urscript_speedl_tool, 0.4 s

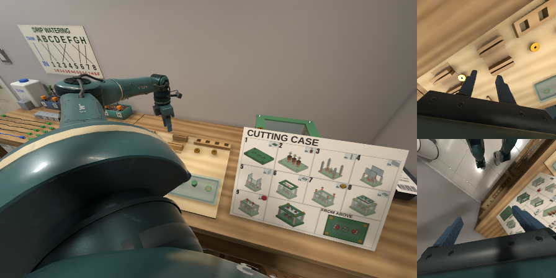R 315 158 -4, 0 100 0, -61 0 80, 110. L -196 425 632, 0 100 -1, 53 -1 -85, 43. Base. Head 53 38. Camera 541, 0 62 78, 100 0 0

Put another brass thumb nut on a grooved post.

speedl(in_tool([0.000, 0.000, 0.000, 0.00, 0.00, 0.00]), a=5) # right
rq_move(0) # right
speedl(in_tool([-0.120, -0.130, 0.076, 0.01, 0.01, -1.25]), a=5) # left
rq_move(156) # left
set_base([0.000, 0.000, 0.000])
set_head([0.00, 0.00])
